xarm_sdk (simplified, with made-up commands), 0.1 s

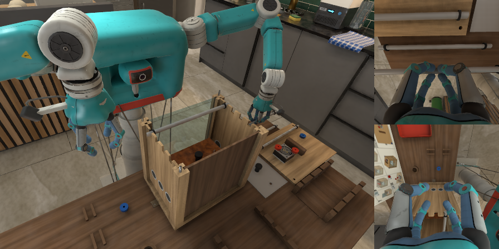R 421 -196 317, 0 -1 -100, -73 69 -1, 43, tips 0 -28 123, 28 0 123, 0 28 123, -28 0 123. L 339 460 57, 0 -2 -100, 73 -69 2, 11, tips 0 12 121, 13 0 122, 0 -13 121, -13 0 122. Base. Camera 769 -221 650, -61 43 -66, 52 85 7
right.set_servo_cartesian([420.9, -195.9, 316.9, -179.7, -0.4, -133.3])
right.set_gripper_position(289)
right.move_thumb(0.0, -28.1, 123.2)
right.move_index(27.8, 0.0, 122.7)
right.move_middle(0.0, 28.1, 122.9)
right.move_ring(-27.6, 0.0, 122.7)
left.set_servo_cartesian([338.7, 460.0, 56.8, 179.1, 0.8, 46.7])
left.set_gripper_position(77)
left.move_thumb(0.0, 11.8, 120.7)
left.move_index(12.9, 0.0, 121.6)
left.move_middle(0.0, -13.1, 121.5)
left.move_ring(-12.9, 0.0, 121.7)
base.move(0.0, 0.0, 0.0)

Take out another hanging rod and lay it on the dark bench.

right.set_servo_cartesian([421.0, -195.8, 316.9, -179.7, -0.4, -133.3])
right.move_index(27.1, 0.0, 122.6)
right.move_middle(0.0, 27.4, 122.7)
right.move_ring(-27.9, 0.0, 122.8)
left.set_servo_cartesian([338.1, 460.0, 15.5, 179.0, 0.6, 46.7])
left.set_gripper_position(0)
left.move_thumb(0.0, 2.7, 115.7)
left.move_index(-7.1, -1.0, 108.6)
left.move_middle(0.0, 6.0, 109.5)
left.move_ring(7.0, -1.0, 107.8)
base.move(0.1, 0.0, 0.0)
